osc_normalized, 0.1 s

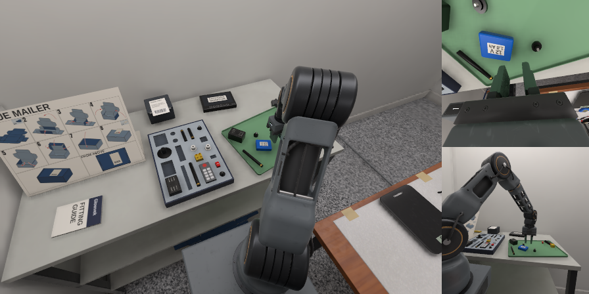R 434 -271 82, 0 1 -100, -4 -100 -1, 27. Base. Head -21 50. Camera 11 139 672, 60 -23 -77, -36 -93 0

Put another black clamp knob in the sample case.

[0.018, -0.087, -0.018, 0.000, 0.000, 0.000, 0.43, 0.000, 0.000, 0.000, 0.000, 0.000]
